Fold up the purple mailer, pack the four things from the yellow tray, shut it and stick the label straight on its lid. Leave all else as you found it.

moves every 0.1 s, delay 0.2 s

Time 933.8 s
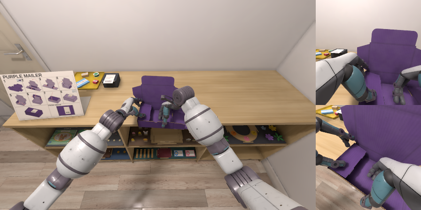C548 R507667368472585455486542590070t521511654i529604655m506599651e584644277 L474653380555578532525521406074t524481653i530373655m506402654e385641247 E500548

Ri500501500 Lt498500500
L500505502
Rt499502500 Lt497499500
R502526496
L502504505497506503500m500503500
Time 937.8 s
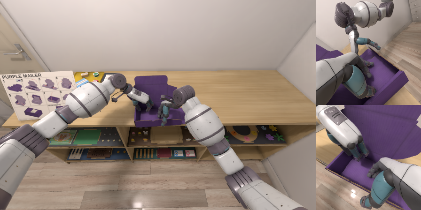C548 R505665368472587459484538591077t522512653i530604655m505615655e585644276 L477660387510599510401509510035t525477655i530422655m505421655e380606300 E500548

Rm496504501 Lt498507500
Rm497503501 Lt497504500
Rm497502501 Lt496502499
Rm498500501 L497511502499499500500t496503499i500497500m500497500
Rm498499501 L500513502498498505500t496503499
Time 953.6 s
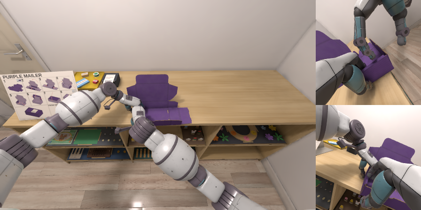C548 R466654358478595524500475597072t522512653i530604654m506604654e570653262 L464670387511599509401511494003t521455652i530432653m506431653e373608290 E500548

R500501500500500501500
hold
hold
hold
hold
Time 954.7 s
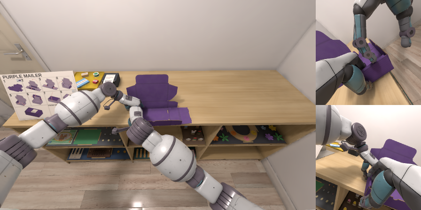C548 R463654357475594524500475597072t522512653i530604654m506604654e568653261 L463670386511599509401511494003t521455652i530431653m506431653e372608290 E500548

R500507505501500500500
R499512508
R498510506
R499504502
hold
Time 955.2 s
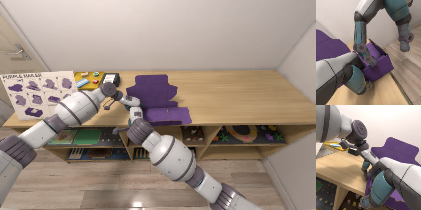C548 R463657359475594525500474597071t522512653i530604654m506604654e568653261 L463670386511599509401511494003t521455652i530431654m506431653e372608290 E500548

hold
R500502500m499502501
R500503500
R500504500
R500504500
Rm500502501
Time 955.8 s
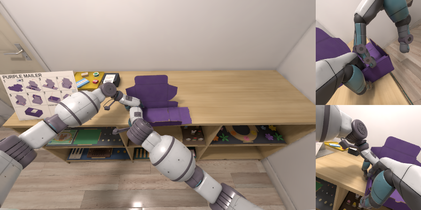C548 R463657359475593526500473596071t522512653i530604654m506604654e568654261 L464670386511599509401512494003t521455652i530431654m506431653e373609289 E500548

R500504500
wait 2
R500506500
R500508500m499502502
R500511500499500500500
R500514500
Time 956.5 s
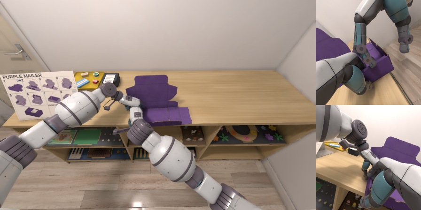C548 R463657359475593527500472596072t522512653i530604654m506604654e568654260 L463671386511599509401512494003t521455652i530431654m506431653e373609290 E500548

R500516500 Lt507470488
R500518500
R500520501
R500521501495500500500
R500522501m499497503
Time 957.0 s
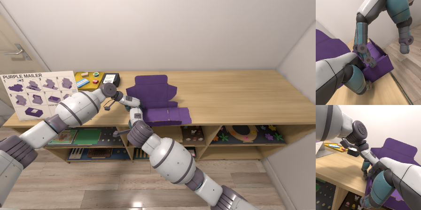C548 R462658360475592530500469595073t522512653i530604654m506607654e568654259 L463671386511599509401511494004t520455652i530431654m506430654e373609290 E500548

R499522501m498496504
R500523502m498495504
R500523502m498494504
R500524502 Lt505471488i500518492
R499525502m498493504
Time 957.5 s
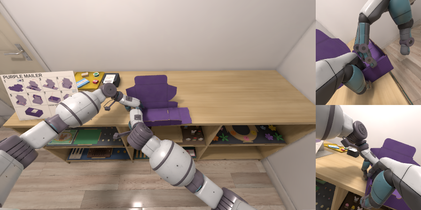C548 R462660360475591532501467594074t522512653i530604654m507608653e568655258 L463672387511599509401511494004t520454652i530431654m506430654e373609290 E500548

Rm497492505
hold
Rm497491505
R500525502m498491504
Rm498490504
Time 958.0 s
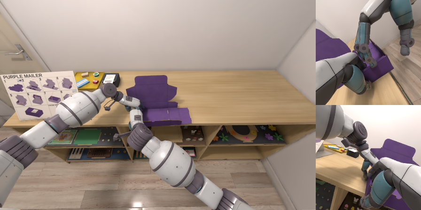C548 R462660360475591534501465594073t522512653i530604654m506608654e568655257 L463672387511599509401511494004t520454652i531431654m506430654e373609290 E500548

R500519502 L501496500
R500508501m498489504 L501498499
R506499496m498489503 L501499499
R517492487m498489501
R532486479m499490500e528496493
R545479476495499501500m501503497e541493490
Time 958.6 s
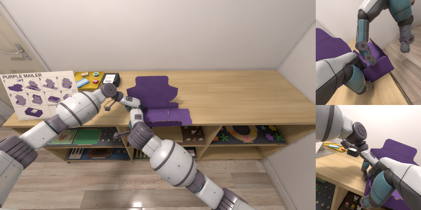C548 R465658357476592530500470595070t522512653i530604654m505602658e569654257 L464671385511599508401512494003t520454652i532431654m506430654e373609289 E500548

R555482484494498501500t500501500i500499500m502506497e549488493 L501499497500502500500
R560487501491496501500e554482504 L501499492500504500500
R562490518488494501500m501503499e556475517 L500499492500505500500
R562491528486493501500e554470524
R561493532486493501500e550467525 Lt502485495i498509497m500505498
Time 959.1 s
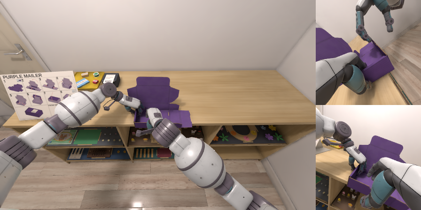C548 R493649353473595516496482598070t522513653i530603654m506602655e596647256 L464670384511599509401511499003t520454652i532431654m506429654e372608289 E500548

R561493534486493501500 L500501500t501500500i500501500m500501500
R560495535486492501500 Lt500501500i500499500m500499500
R559497536485492502500
R555505540484492502500 Lm500500499
R549514545484492502500
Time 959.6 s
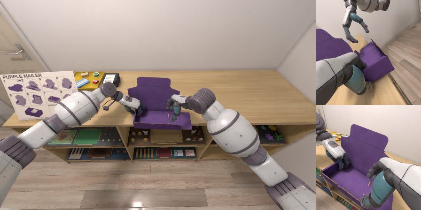C548 R525646369471595487482507598070t522513653i530603654m506603654e618630269 L464670383511599508401512499008t520456653i532429654m506428655e372608289 E500548

R541522547484492502500 Lt500503500i501497500m500497500
R534524545485492501500 Lt501508500i500491500m500492500
R526522536488494501500 Lt501504500i500495500m500496500
R518516525492496500500 Lt501505500i499494500m500495500
R510511513496498500500 Lt501506500i499494500m500494500
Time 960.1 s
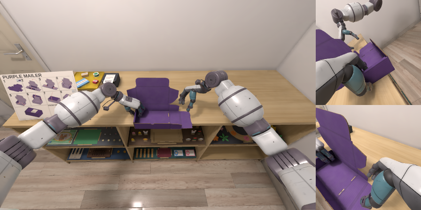C548 R544653389471587459468531589070t522513653i530603654m506603654e618621284 L464670383511599508401512499017t520461653i532424654m506423654e372608289 E500548

R504504505499499499500 Lt500507500i498493500m500493500
L501500499500500501500t500502500i499498500m500498500
L503499499499500504500t500503500i499497500m500497500
L506498499498500506500t500503500i500497500m500497500
L507497499498500506500t500507500i500493500m500493500
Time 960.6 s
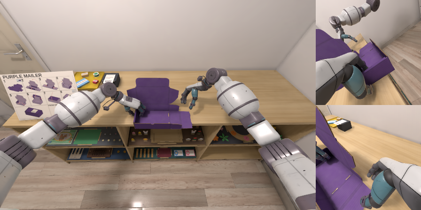C548 R548657394473584454465536586070t522513653i530603654m506603654e614618292 L464670383509599508400509499030t521467653i530417654m506416654e373608290 E500548

L507497498498500506500t500503500i500497500m500497500
R500501500 L506497498498500506500t500505500i500496500m500496500
L506497498498500506500
L506498498497500506500t500506500i500494500m500494500
L505501498498500506500t501503500i500497500m500497500
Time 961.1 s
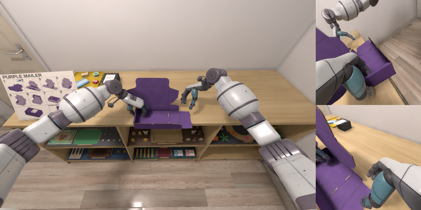C548 R548657394473584454466536587070t522513653i530603654m506603654e614618292 L467668382498600504400498499044t521474653i530410654m505410654e375605295 E500548

L505505499498500504500t501505500i500495500m500495500
L503507499499500503500t500507500i500493500m500494500
L501504500t500508500i500493500m500493500
L500501500500500500500
hold
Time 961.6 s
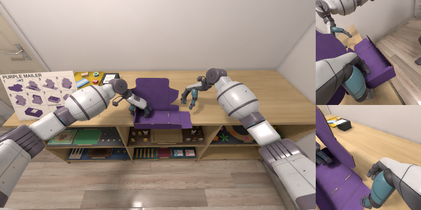C548 R548657394473584454466536587070t522513653i530603654m506603654e614618292 L469670381491600501400491499059t521481653i530402654m505402654e378605298 E500548

hold
L500502500
L500504500
L500507500
L500507500
L499510499
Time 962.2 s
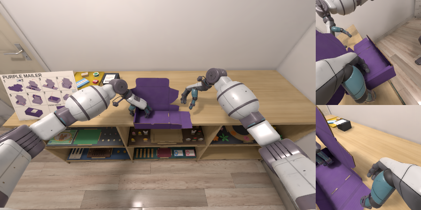C548 R548657394473584454466536587070t522513653i530603654m506603654e614618292 L469670381492600501400492499066t521485653i530399654m505399654e378605298 E500548

L499513499t500500501i499498501
L499515499
L498518499i500496501
L498518500i500495501m501499501
Li500494502
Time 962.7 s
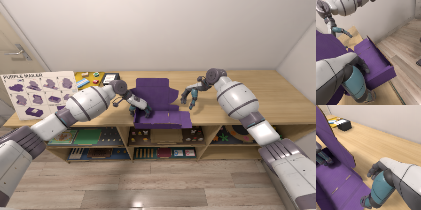C548 R548657395473584454466536587070t522513653i530603654m506603654e613618293 L470671382494600501400494499064t521486653i530402654m505400654e378606298 E500548

Li500493502m501498501
Li500492502
Li500491501
R495501503501501501500 L498519499i500490501m500498501
R486504502501502501500 L498520499i500489501
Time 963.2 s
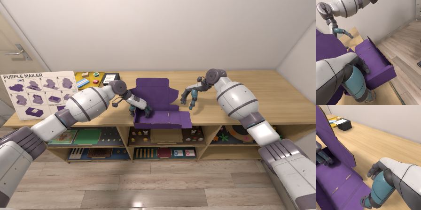C548 R548657394473584454466536587070t522513653i530603654m506603654e614618293 L470671383497600501400497499064t521485654i530403655m506400654e378607298 E500548

R479509498502502502500 Lm499498501
R478514496502501502500 Li500488501
R484514489503500506500 Li500487501
R492510481505499511500 Lm499497500
R497509474507499515500 Li500486500
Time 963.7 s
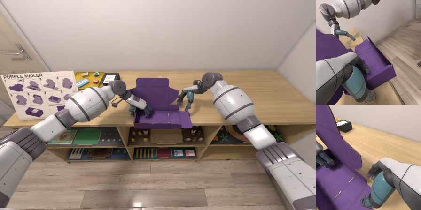C548 R540662392469585457466533588070t522513653i530603654m506603654e611623289 L470671383497600501400497499065t521485654i529402655m506399655e378607298 E500548

R494509473508499518500
R488509477508499518500 Li500486500m500499500
R482509483509498516500 Li501485501
R478509489509498513500 Lm500499501
R479509495507498511500 Li501484501
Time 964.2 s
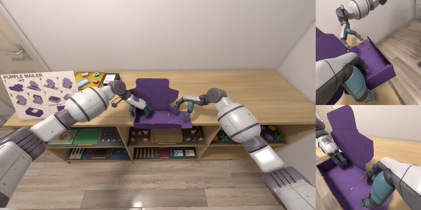C548 R534666379447578468459510591070t522513653i530604654m506603654e614634267 L469671383497600501400497499066t521485654i530401654m505398654e378607298 E500548

R485506499504498508500 Lm500500501
R493503502502499504500 Li500484500
R504500504499500499500 Lm500501501
R516497505495501494500
R528493509493505490500i500500501 Li500483500m500502501
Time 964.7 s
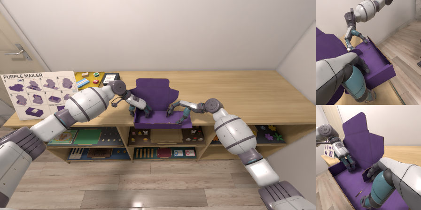C548 R526668377437573473456495590070t522513653i530603654m506603654e610639262 L469671383497600501400497499066t521485654i530401655m506397655e378607298 E500548

R537490512493510489500
R535489508498518493500e526488487 Lm500502500
R524491498505525500500i500500499e521501457 L500521499i500482500m500503500
R513493488511529506500 Li500482499
R509492485513531508500 Li500481499
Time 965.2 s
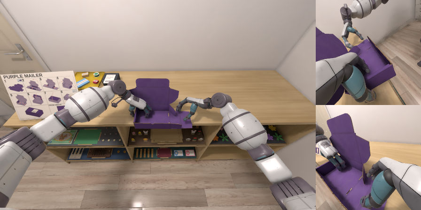C548 R542663379443580480475507597070t522513653i530603655m506603654e621633257 L469671382497600501400497500066t521485654i530401655m506397655e378607297 E500548

R508493484513531509500e475529427 Lm500503500
R504497478513528508500e462529427 Li500481500
R498503468511523506500 Li499480500
R494508465507515504500
R493510471503507502500 Lm500504501
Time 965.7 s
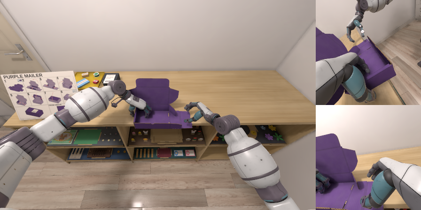C548 R545659373435571525523487596070t522513653i530603654m506603654e613644228 L469671383497600501400497500066t521485654i530400654m506398654e378607298 E500548

R496508484
R499506495 Li500481499m500501500
R500504501499500500500 L502522500
hold
Lm500499500
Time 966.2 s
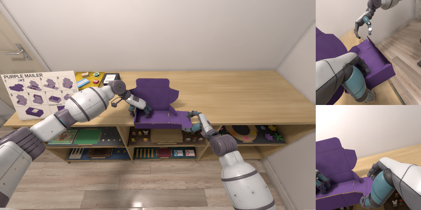C548 R543662361437567539537481591070t522513653i530603654m506603654e599650207 L469671383497600501400497500065t521485654i530399655m506400655e378607298 E500548

R495506504
R487513506
R485515513499501500500 Lm499498501
R490510524497502501500
R495505532495504501500
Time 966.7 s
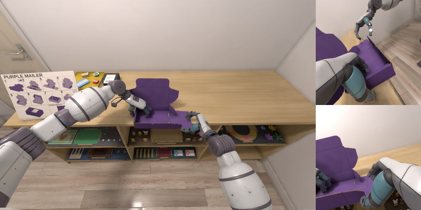C548 R540664362437567539537482591070t522513653i530603654m506603654e596651208 L469671383497600501400497500065t521485654i530399654m506401654e378607298 E500548

R495504535493506502500
R489504532493507502500e465512530 Li500481500m499497501
R481503527494508502500e468509527
R477503519495509502500e475506520
R476503512496509501500e480504512 Lm500496501
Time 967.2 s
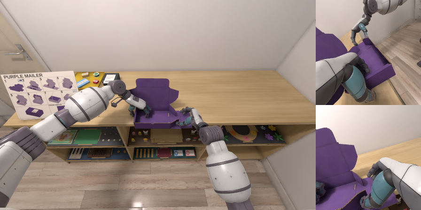C548 R534667376438569538545492589071t521512653i530603654m506603654e579657224 L469671383497600501400497500066t521485654i530399654m506400654e378607298 E500548

R482503506498506501500t501501501e485503506 Lm500496500
R491502504499503500500e492502502
R504503501500499500500
R518501500502495499500
R530498497501489499500t500500499i500498501e552487500
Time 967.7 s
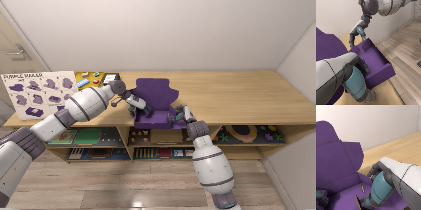C548 R526667380441569541554497584069t521514654i530603654m506603654e575658228 L469671383497600501400497500067t521485654i530399655m506397654e379607298 E500548

R535490493499482499500t500504499i500496500m500498500e567480504
R528486494497476500500t500508499i500493500m500497500e570474517 Lm500500501
R512489500493471501500t500499500i500501500m500499500e570467536
R500498506493475501500t500497500i500503500e551471540
R497510509496487501500 L502522499i499480499m501500500
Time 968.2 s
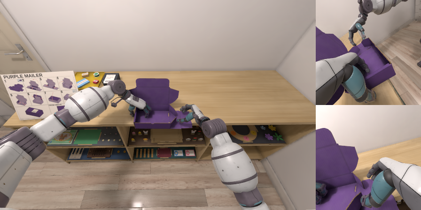C548 R538662376433571522528497596060t521519653i530598654m506601654e606648234 L469671383497600501400497500067t521485654i530399655m505397655e378607298 E500548

R495517506498496501500 Lm500501500
hold
hold
hold
hold
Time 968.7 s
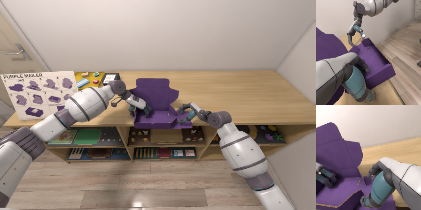C548 R536665377429570506511502599067t521514653i530602654m506602654e611644241 L469671383497600501400497500067t521485654i530399655m506398655e379607298 E500548

R501503503 Lm500501500
hold
R501503505 Li499479499m501502500
R501504506
R501504505
Lm500501500
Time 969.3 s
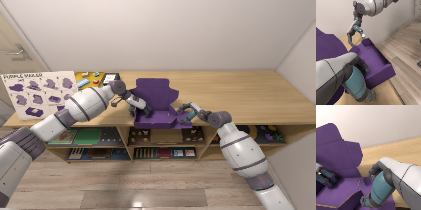C548 R537665377429570506511502599067t521514653i530602654m506602654e611644241 L469671383497600501400497500066t521485654i530399655m506398654e378607298 E500548

hold
hold
R491504503
R481505504 Li499479499m499500500
R474505504
R475506503
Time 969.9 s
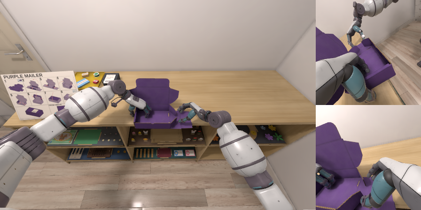C548 R535666378429570506511502599067t521514653i530602654m506602654e610645242 L469671383497600501400497500066t521485654i530399655m506399654e378607298 E500548

R481509503
R489511503 Li499479499
R495509503
R498506502 Li499478499m500499500
Rt501500501
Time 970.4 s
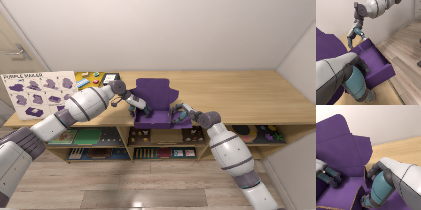C548 R525669378429571506511502599067t521514653i530602654m506602654e602648243 L469671383497600501400497500066t521485654i530399655m505399654e378607298 E500548

hold
hold
Ri500499500
R500504503t500499500
R500506503
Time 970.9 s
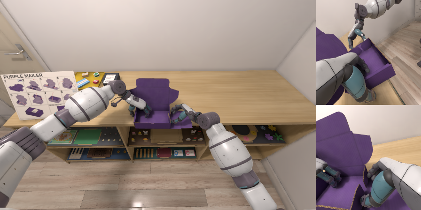C548 R524669378429571506511502599067t521515654i530602654m506602654e602648243 L469671383497600501400497500066t521485654i530399655m505399654e378607298 E500548

R500506503
R500506502i500499501
R500507502
Rt500500499m499501500
Li500478499
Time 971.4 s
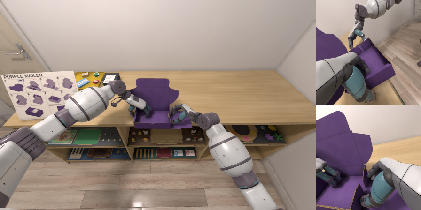C548 R524670378429570507511501599067t521514654i530601655m507601654e602649243 L469671383497600501400497500066t521485654i530399655m505399654e378607298 E500548

hold
Rt501500500i500500499m498501501
hold
L502520499t500499500i500490500m500502500
R500507502 L502510498t500498500i500498500m500501500
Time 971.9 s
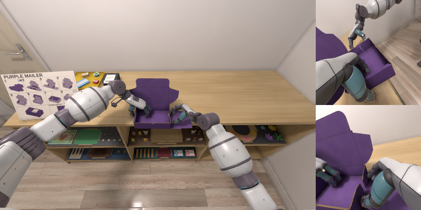C548 R524670378429570507511501599067t521514653i530601655m507601654e602649243 L469671383497600501400497500066t521485654i530399655m505399654e378607298 E500548

L502498497t501490499i500506500m500503500
L502480496t501481498i501512499m500506499
R500506501m497503502 L501463497500499503500t501478497i500516499m500508499
R500505500m496505502 L503456495497495498500t499506500i500497500m501500500
R500505499i501501500 L508462492492489492500t499513501m500497501
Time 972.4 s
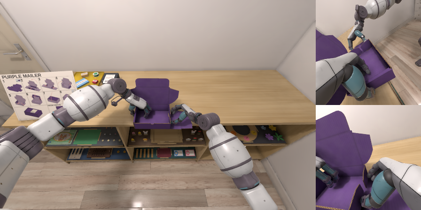C548 R524670377429570507511500599066t521514653i529601654m507599654e601648241 L469665380493600501400493499048t522474653i530408654m505403654e377605297 E500548

R500507499t501501501m497506502 L513474491486479483500t499518501e489504484
L516487489481470475500
Rm498506501 L518495487478466471500t500501500
Rm498507501 L521498487477465470500t501497500
Rt501500500i500500501m499507501 L529501491477465471500
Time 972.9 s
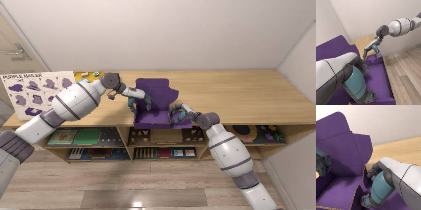C548 R524670378429570507511501599066t521514654i530602654m505599655e601648242 L476649375523596482408515464064t521486653i530402654m506402655e371605292 E500548

R500508500m499507501 L539506495479467472500e506533464
Rm499508501 L547510500482471475500
L550513503484474478500
L549513506486477481500
Rt501499499 L545513505487479483500
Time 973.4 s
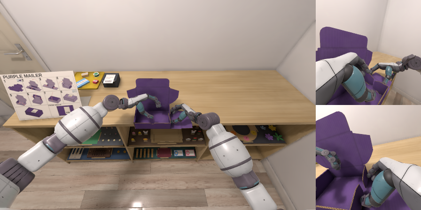C548 R524670378429570507511501599066t522515654i530602655m506600654e602648242 L497647373574564481455526415061t521483653i530402654m506402655e372620274 E500548

Ri500499499m498508501 L535510503490484487500
Rm498509501 L524508502494489491500
L512505502497494495500
hold
L499502501500499500500
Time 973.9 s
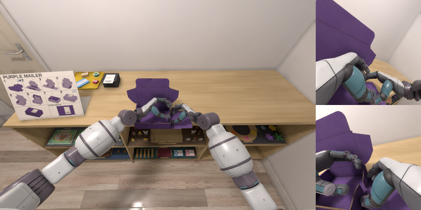C548 R524670378429570507511501599066t522514653i530602654m506601654e601649242 L516650375591541495487517402061t521483653i530402654m506402655e387635268 E500548

L500503500
Rt501499501m498509502
L501503501
Rm498510502 L506506502
Rt500499500 L510510504
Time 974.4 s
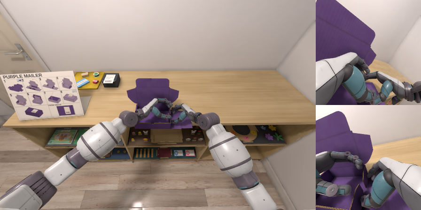C548 R524670378429570507511501599067t522514653i530602654m506601654e601649242 L516650375591541496488517402061t521483653i530402654m506402655e387636267 E500548

Ri500500501 L510513504
R500506501 L505512503
L501508501501500500500
Rm498509502 L500504501
hold
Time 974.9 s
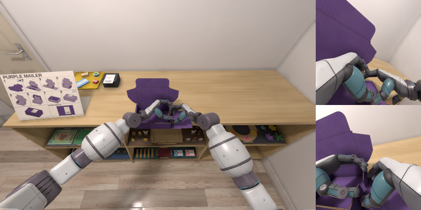C548 R524670378429570507511501599067t521514653i530602655m506602654e601649242 L520655376591541496488517402061t521483653i530402654m506402655e390637269 E500548

Ri501499500
R500506500
Ri501499499
L500502502
Rm497508501
Rm497507501
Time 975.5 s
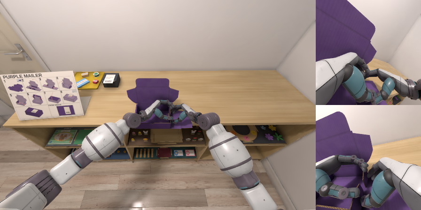C548 R524670378429570507511501599067t521514653i530601655m506603655e601648242 L520655376591541496488518402061t522483653i530402654m506402655e390637269 E500548

hold
Lm500499500
Ri499500500m497506501
L500503501
L500505501
R500506501 L500507501
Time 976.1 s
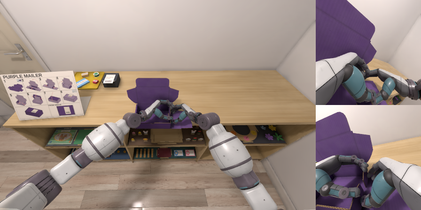C548 R524670378429570507511500599068t521514653i530601654m506603655e602648242 L520655376591541496488518402061t522483653i530402654m506402655e391637269 E500548

Ri500500501m498505501 L500508501t499500500
L500508501t497500500
L500509501499500500500
Rt502499500m498504501 L501509501t494502500
L501509501
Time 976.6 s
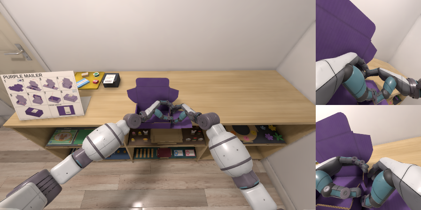C548 R524670378429570507511500599068t521514653i529602655m506603655e602648242 L520657377591541496488518402058t525480653i530402654m507402655e391637270 E500548

L501509501t492504500
Lt491505500
Rm498503501
Lt489506499m498499499
R500505501 Lt489507499m497499499
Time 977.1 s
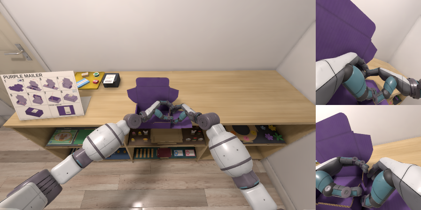C548 R524670378429570507510500599067t521515653i529602655m506603655e602648242 L520657377591541496488518402057t526479653i530402654m507402655e391637270 E500548

R503499501499500500500t503497500i500502499m498504500 L500509501t488508499
R508494501498501500500t503496500 L500510501t487508499m497499500
R518487498 L500510500t487509499
R529480492t499500500m501498500 Lt486509499m497499501
R536480483505504496500t498501500m502497499 Lt485509499
